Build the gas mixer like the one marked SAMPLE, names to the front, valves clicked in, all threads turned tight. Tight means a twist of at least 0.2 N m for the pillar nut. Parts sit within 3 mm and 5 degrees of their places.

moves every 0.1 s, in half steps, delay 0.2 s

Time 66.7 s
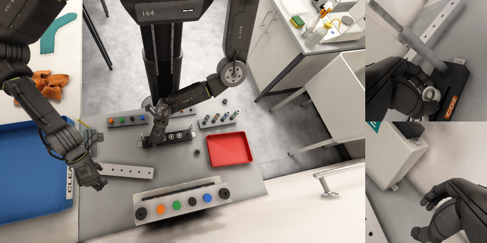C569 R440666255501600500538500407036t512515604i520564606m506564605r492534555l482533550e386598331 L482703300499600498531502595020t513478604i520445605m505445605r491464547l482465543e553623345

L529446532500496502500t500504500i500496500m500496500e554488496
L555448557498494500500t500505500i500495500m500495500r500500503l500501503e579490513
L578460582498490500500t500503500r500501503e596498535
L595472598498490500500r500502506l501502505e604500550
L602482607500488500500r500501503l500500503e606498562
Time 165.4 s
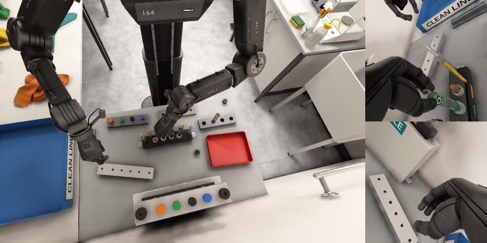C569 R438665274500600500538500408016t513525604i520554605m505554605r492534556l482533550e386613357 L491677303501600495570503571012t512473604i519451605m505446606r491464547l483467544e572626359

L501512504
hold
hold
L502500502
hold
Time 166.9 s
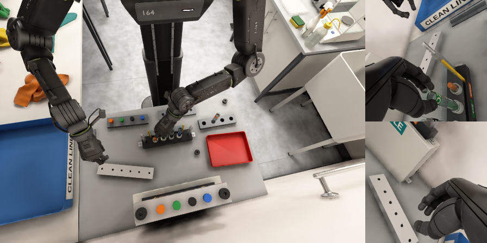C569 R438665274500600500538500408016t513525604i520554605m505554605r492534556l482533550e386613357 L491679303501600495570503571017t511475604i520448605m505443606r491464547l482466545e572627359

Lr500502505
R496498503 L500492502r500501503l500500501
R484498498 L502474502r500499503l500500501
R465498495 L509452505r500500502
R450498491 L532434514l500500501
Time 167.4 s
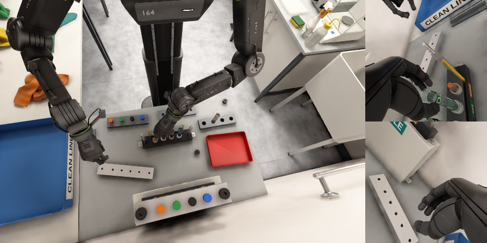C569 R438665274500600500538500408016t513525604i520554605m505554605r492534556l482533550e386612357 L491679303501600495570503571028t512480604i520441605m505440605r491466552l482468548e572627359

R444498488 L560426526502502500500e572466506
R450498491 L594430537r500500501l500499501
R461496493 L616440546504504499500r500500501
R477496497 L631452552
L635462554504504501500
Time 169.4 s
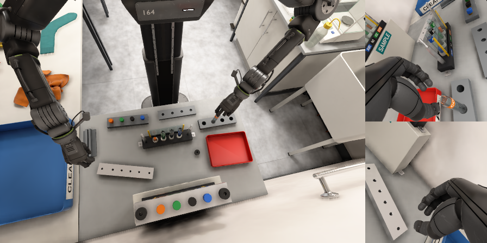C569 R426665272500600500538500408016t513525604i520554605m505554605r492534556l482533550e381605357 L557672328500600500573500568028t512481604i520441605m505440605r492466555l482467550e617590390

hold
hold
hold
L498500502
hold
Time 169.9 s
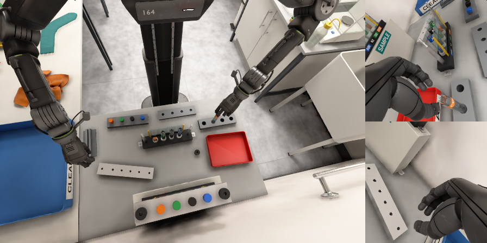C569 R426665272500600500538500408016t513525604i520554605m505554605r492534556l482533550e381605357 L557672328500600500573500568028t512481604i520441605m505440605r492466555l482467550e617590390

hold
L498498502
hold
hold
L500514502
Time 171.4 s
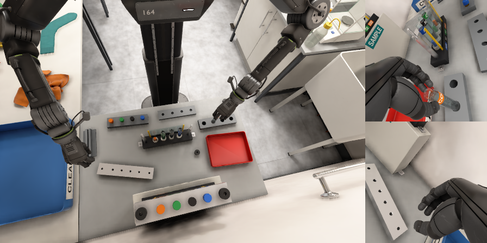C569 R426665272500600500538500408016t513525604i520554605m505554605r492534556l482533550e381605357 L557683328500600500573500568024t513479604i520443605m505442605r492466555l482467550e615596388

hold
Lt500496500i500504500m500505500
hold
Lt500496500i500504500m500505500
Lt500496500i500504500m500505500
Lt500501500i500505500m500505500
Lt500497499i500501499m500501499
Lt501490497i500502499m500502498r500500499l501500499
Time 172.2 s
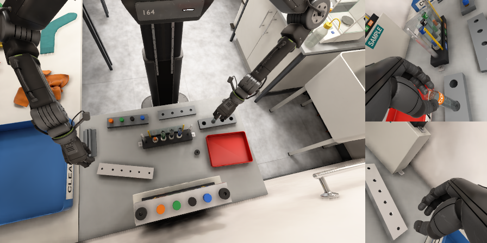C569 R426665272500600500538500408016t513525604i520554605m505554605r492534556l482533550e381605357 L557683328500600500573500568016t513476605i520447605m505447605r492466555l482467550e615596388

Lt502484495i499504498m500504497r500500498l501500498
L500488502t501485495i499506498m500506497
L500470502t501487496i499507498r500500498l501500498
L490444501r500500498l501500498
L472420500r500500498
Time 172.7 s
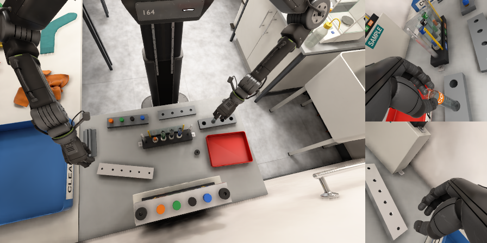C569 R426665272500600500538500408016t513525604i520554605m505554605r492534556l482533550e381605357 L557683328500600500573500568013t513473604i520447605m505448605r492466554l482467548e615596388

L443414498r500500498l500500498
L410420493e491518479
L383434490r500500498l500500498
L369440486
L364444483r500500498l500499499
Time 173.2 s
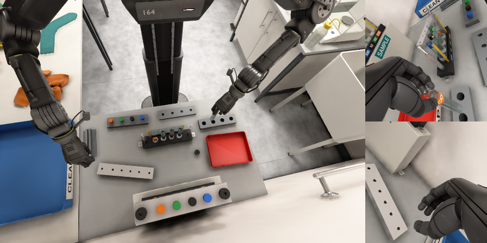C569 R426665272500600500538500408016t513525604i520554605m505554605r492534556l482533550e381605357 L550669328500600500573500568013t513473604i520448605m505448605r492466551l483467545e616593389

L365444477
L368444468
L373442457t502487496r500499499l500499499
L377442447498502502500
L382442436
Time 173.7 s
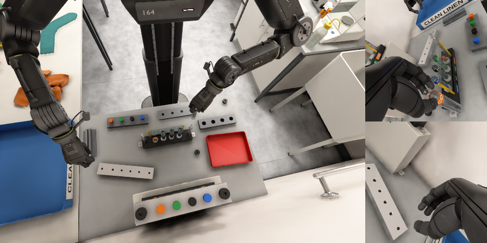C569 R426665272500600500538500408016t513525604i520554605m505554605r492534556l482533550e381605357 L523658323500600500573500568013t513473604i520448605m505448605r492466549l482466544e605608376

L387444427t501490497m500505498r500499499l500499500e397524383
L392444420t501491498i499505499e401498375
L395454416t501489497i499506498e406478378
L399472413t502487496i498507498m499506498e404476394
L413512431
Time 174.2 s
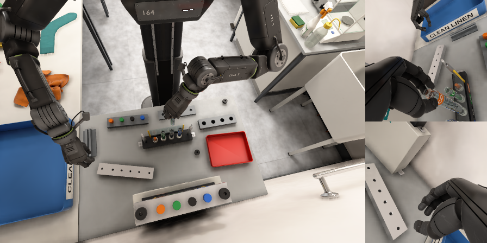C569 R426665272500600500538500408016t513525604i520554605m505554605r492534556l482533550e380606357 L499647310500600500574500567013t513474604i520448605m505448605r492464547l482465543e585617354

L438560458
L464594489
L485606506e473540536
L496598515e484538541
L500580514500500500500e487530534
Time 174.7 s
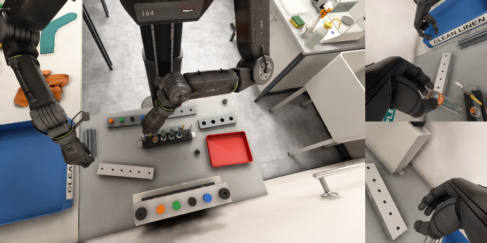C569 R426665272500600500538500408016t513525604i520554605m505554605r492534556l482533550e380606357 L483651297500600500574500567013t513474604i519448605m505449605r492464547l482465543e569616342

L500556512
L501532508t501489497i499506498m500505498
Lt501492498i500505498m501504499
hold
hold
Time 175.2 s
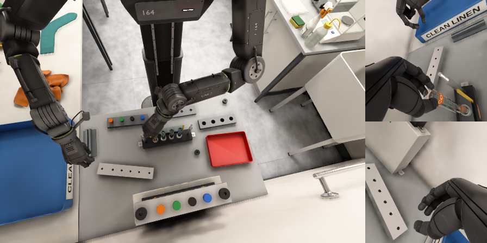C569 R426665272500600500538500408016t513525604i520554605m505554605r492534556l482533550e380605357 L482666299500600500574500567013t513474604i519448605m505449605r492464547l482465543e567622348

Lt501491497
hold
hold
hold
hold
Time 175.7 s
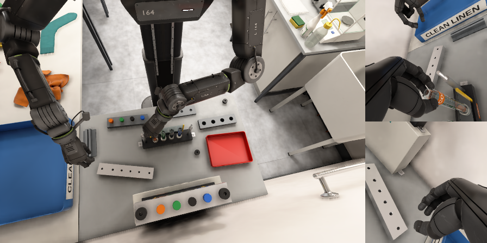C569 R426665272500600500538500408016t513525604i520554605m505554605r492534556l482533550e380605357 L482666299500600500574500567013t513474604i520448605m506448605r492464547l482465543e567622348

hold
Lt501491498l501501501
hold
hold
Ll501501501
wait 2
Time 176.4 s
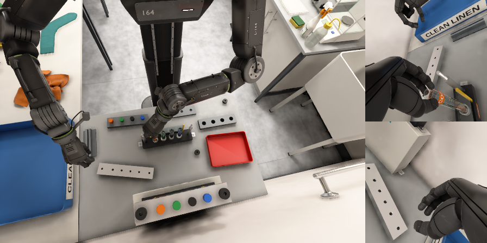C569 R426665272500600500538500408016t513525604i520554605m505554605r492534556l482533550e380605357 L482666299500600500574500567014t513474604i520448605m506448605r492464547l483466544e567622348

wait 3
L503500504498496500500
L503500504496490499500
L501502506495482497500
L499502504493478495500
L499506504495480495500
L501508504
L501512504498494498500
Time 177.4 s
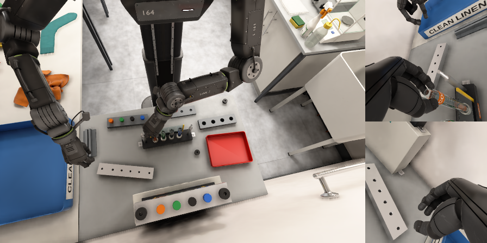C569 R426665272500600500538500408016t513525604i520554605m505554605r492534556l482533550e380605357 L482667299502600498569500573014t513474604i520448605m506448605r492464547l483467544e566624350

L503514504
L503514504
L502514502
L502514502
L500514502
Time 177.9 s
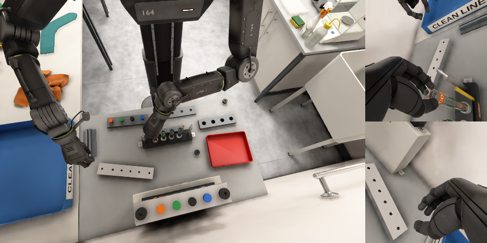C569 R426665272500600500538500408016t513525604i520554605m505554605r492534556l482533550e381605357 L482669300503600497564500576014t513474604i520448605m506448605r492464547l483467544e564626352

L500514502
L500514502
L502514502
L503514504
L503514504
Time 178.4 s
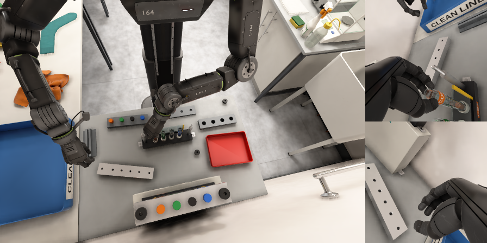C569 R426665272500600500538500408016t513525604i520554605m505554605r492534556l482533550e380605357 L482672299503600497565500576014t513474604i520448605m506448605r492464547l483467544e563626352

L503514504
L500514502
L500514502
L500514502
L502514502
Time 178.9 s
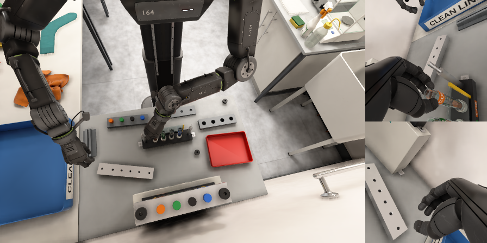C569 R426665272500600500538500408016t513525604i520554605m505554605r492534556l482533550e380605357 L482675300503600497565500576014t513474604i520448605m506448605r492464547l483467544e563627353

L502514502
L502510502
hold
hold
hold
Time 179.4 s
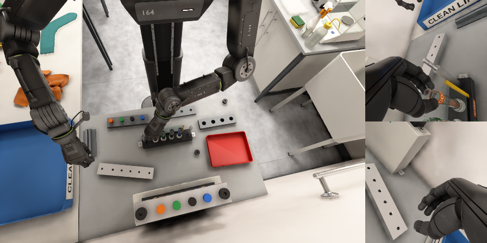C569 R426665272500600500538500408016t513525604i520554605m505554605r492534556l482533550e380605357 L482678299503600497565500576014t513474604i520448605m506448605r492464547l483467544e562627354

Rt500499500i500501500m500501500 Lt501492498l500501501
Rt500493500i500507500m500507500 L503500504t500496499i500502499m500502499
Rt500487500i500512500m500512500 Lt500501500i500499500m500499500l500499500
Rt500483500i500516500m500516500 Ll500499499
Rt500482500i500517500m500517500 Lt500502500i500498500m500498500
Rt500486500i500513500m500513500 Lt500502500i500498500m500498500
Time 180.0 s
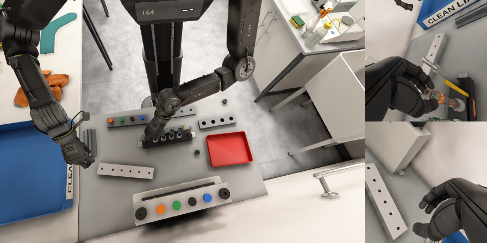C569 R426665272500600500538500408028t513519604i520560606m505560605r492534556l482533550e381605357 L482679300503600497565500576015t513475604i521447605m506448605r492464547l482467545e562627354

Rt500492500m500508500 Lt500504500i500496500m500496500
Lt500504500i500496500m500494500r500500503l501501502
L500498502i500496500r500501503l500501504
Lr499500504
Lr500501504
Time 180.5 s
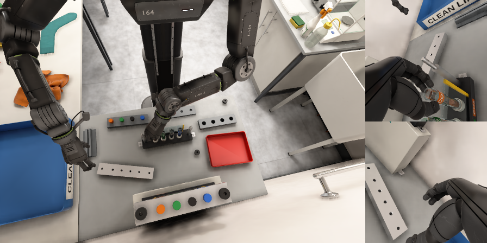C569 R426665272500600500538500408065t512500604i520578606m505578605r492534556l482533550e381605357 L482679300503600497565500576024t513479604i520443605m506443605r492464548l482467544e562627354

R510506499500504500500 L502484502r500500503l500500501
R521518495500508500500 L502462502500496502500l500500501
R540536486500518502500 L520438501500488502500r500500502l500500501
R558552480500526502500 L545422504500480502500l501500501
R573566473498534502500 L583432504500472502500l501500501e561488516
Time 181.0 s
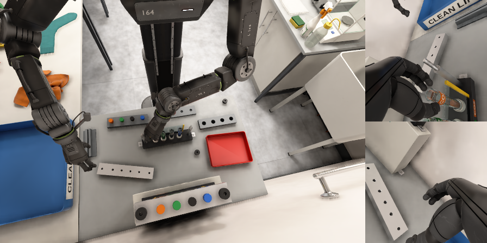C569 R427666271500600500537500407066t512500604i520578606m505578605r492534556l482533550e382607356 L482677300503600497564500577028t513481604i520441605m506440605r492465553l482468548e563627354

R585574470498538500500 L616454506502466502500r500501501l500500501e581486533
R589578469498540500500 L640478504502462502500e594484547
R585576472498540500500 L650492507502462502500e595482557
R570574478498536500500 L652498507500462500500e594476563
R550570485498532500500 L652498507500462500500e590470564
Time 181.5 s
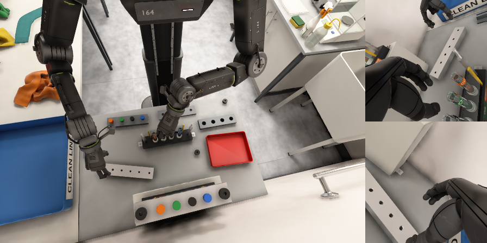C569 R440679266500600500515500401066t512500604i520578606m505579605r492534556l482533550e401625354 L498666300502600498549501587028t513481604i520441605m506440605r492466555l482468550e575625358

R529562492500524502500 L652498507500462500500e586464565
R514552498500516502500 L652498507502462502500e582460563
R506534501 L650500505502462502500e575454560
R502518502 L646498505500462502500e569452557
R500506502 L634498505500466500500
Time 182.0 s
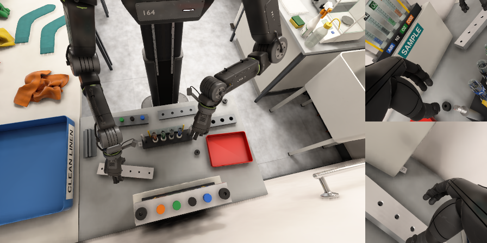C569 R450693262500600500495500400066t512500604i520578606m505579605r492534556l482533550e419633352 L529665301501600499524501597028t513481604i520441605m506440605r492466555l482468550e593619371

L618498505500470500500
L598498504500476500500
L575498503500480500500
L549498503
hold
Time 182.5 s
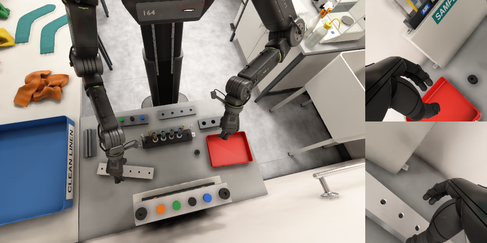C569 R451696262499600500493500400066t512500604i520578606m505579605r492534556l482533550e421634352 L555665301500600500502500600028t513481604i520441605m506440605r492466555l482468550e605610382

L508500503
L500500502500498500500
hold
hold
R500518502t500504500i500497500m500496500
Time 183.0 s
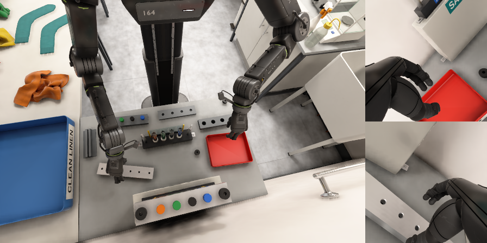C569 R451696262499600500493500400066t512500604i520578606m505579605r492534556l482533550e421634352 L561665302500600500496500600028t513481604i520441605m506440605r492466555l482468550e607608384

R500540502i500496500
R500560502500500498500t500502500i499500500m500499500
R498568502t500511500i500496500m500495499r500500499l500500499
R498560502t500503500i500499500m500499500r500499500l500499500
R498546502t500512500i500494500m500494500r500500499l500500499
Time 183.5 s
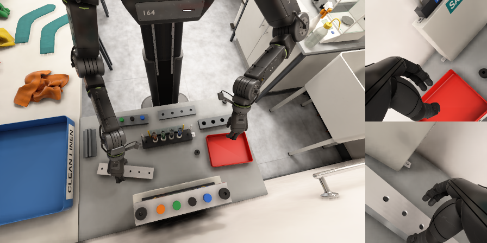C569 R451701262500600500493500400060t513503604i520575606m505575605r492534556l482533550e423634351 L561665302500600500496500600028t513481604i520441605m506440605r492466555l482468550e607608384

R500528502t500496500i500501500m500501500r500500501l500500501
Rt500495500i500501500
Rt500493500
Rt500497500
hold
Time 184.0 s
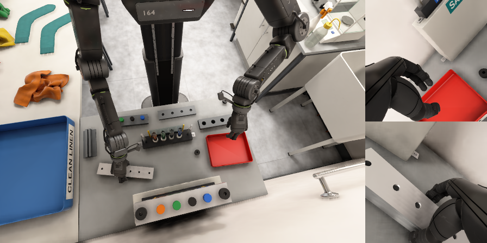C569 R451710262500600500494500400054t513507605i520573606m505573605r492534556l482533550e426635349 L561665302500600500496500600028t513481604i520441605m506440605r492466555l482468550e607608384

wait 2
Rt500501500i500499500m500497500
Rt500503500i500496500m500495500
Rm500495500
Rt500504500i500497500m500495500
Rt500503500i500496500m500501500
Rt500504500i500496500m500501500
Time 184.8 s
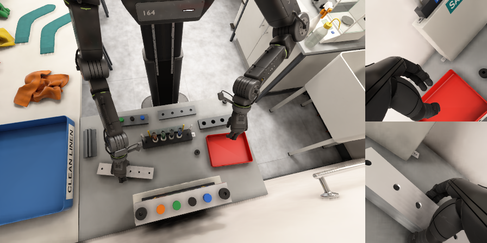C569 R451710262500600500493500400051t513506605i520571606m505570605r492534556l482533550e426635349 L561665302500600500496500600028t513481604i520441605m506440605r492466555l482468550e607608384

Ri500501500
Rt500504500
Rt500507499i500496499m500496499r500500499l500500499
Rt501517498i499489499m500491499r500500497l501500498
R498496500t502524495i499485498m500487497
R500478502l501500498
R501454504t502526494i499485498m500486497r500500498l501500498
R507420507r500500498
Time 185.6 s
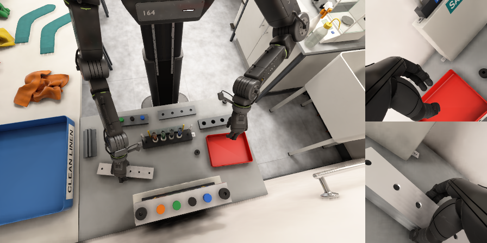C569 R451710262500600500493500400045t513511605i520569605m505569605r492534554l482533549e426635349 L561665302500600500496500600028t513481604i520441605m506440605r492466555l482468550e607608384

R514392514m499487497r500500498l500500498 L501498504
R528374526r500500498l500500498
R542360538
R556364553r499500498l500500498e493502533
R567376561e506504531
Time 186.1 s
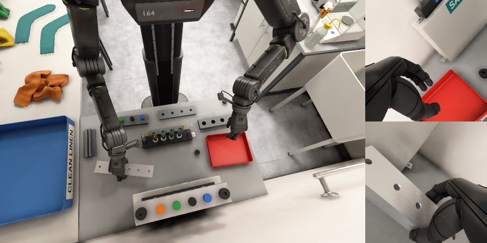C569 R452696264500600500493500400044t513511605i520568605m505568605r492534551l483533546e422635354 L561665301500600500496500600028t513481604i520441605m506440605r492466555l482468550e607608384

R570400565500494500500e510506525
R565420559500486500500r500501498l500501499e505504520
R549444544500472500500e487498506
R533462530500462500500e469490494
R521478519500454500500e456484486
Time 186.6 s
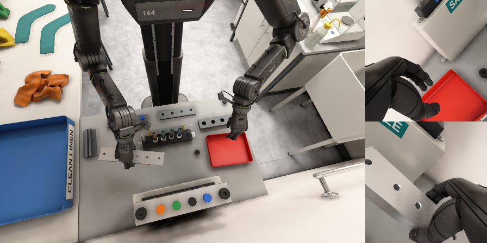C569 R465674275500600500496500400044t513511605i520568605m505568605r492534549l482533544e422635361 L561665302500600500496500600028t513481604i520441605m506440605r492466555l482468550e607608384

R516482516500450500500e449480481
R514484516500448498500e448476477
R512484516500448500500e450474473
R514484516500448500500e451472471
R514484514500448500500
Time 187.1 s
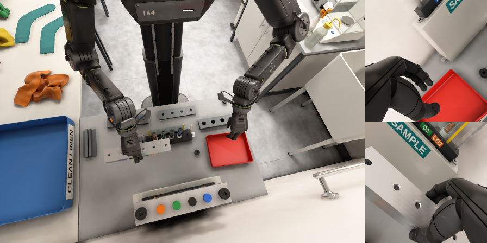C569 R470669279500600500526500403044t513511605i520568605m505568605r492535548l482534543e414633359 L561665301500600500496500600028t513481604i520441605m506440605r492466555l482468550e607608384

R514484514500450498500
R514484514500450498500
R514482514500450498500
R514484516500448500500
R514484516500448500500
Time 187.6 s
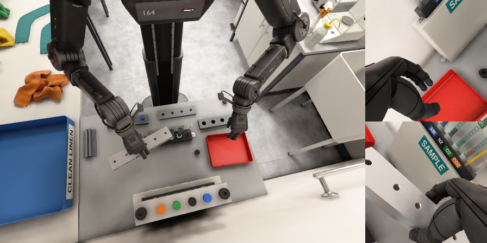C569 R473667282500600500558500418044t513511605i520568605m505568605r492535548l482534543e405627353 L561665301500600500496500600028t513481604i520441605m506440605r492466555l482468550e607608384

R514484516500448500500
R516484516500450500500t500526494r500501499l500501499
R514484514500450500500
R516486516500450500500
R516486516502448498500
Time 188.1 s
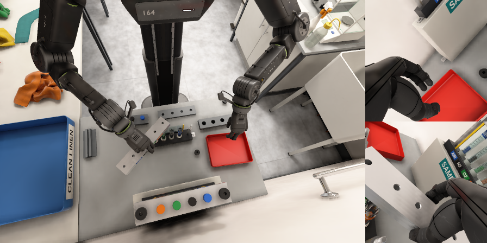C569 R476665285499600499583500444044t513511605i520568605m505568605r492535547l482534543e400621345 L561665301500600500496500600028t513481604i520441605m506440605r492466555l482468550e607608384

R516486516502448498500
R514486516500450500500
R516486516500450500500
R517488518500450500500
R517488518500448500500
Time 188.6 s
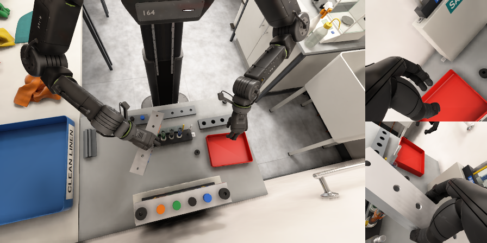C569 R479664288500600500597500477044t512511605i520568605m505568605r492535547l482535542e399617338 L561665301500600500496500600028t513481604i520441605m506440605r492466555l482468550e607608384

R517488518500448500500t503526494r500501500
R516488516500448500500
R516488516500450500500e523492462
R517488518500450500500e520480453
R517488518500450500500e516468445
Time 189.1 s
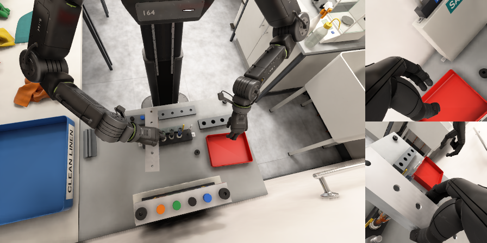C569 R483663291500600500599500512044t512511605i520568605m505568605r492536547l482535542e402616332 L561665301500600500496500600028t513481604i520441605m506440605r492466555l482468550e607608384

R517490518500450500500e516460439
R516490516500450500500e520458439
R516490516500450500500e524458440
R514490516500448500500e528458441
R515490518502448500500e533460445
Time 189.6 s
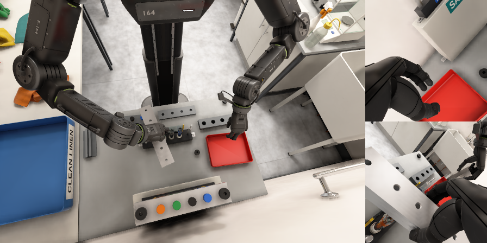C569 R486662294500600499589501546044t513511605i520568605m505568605r492536547l482535542e406611322 L561665301500600500496500600028t513481604i520441605m506440605r492466555l482468550e607608384

R515490518502450500500e535458447
R517490518500450500500e539458448
R517490518500450500500e543458449
R516490516500450500500e548458451
R516490516500450500500e550456453
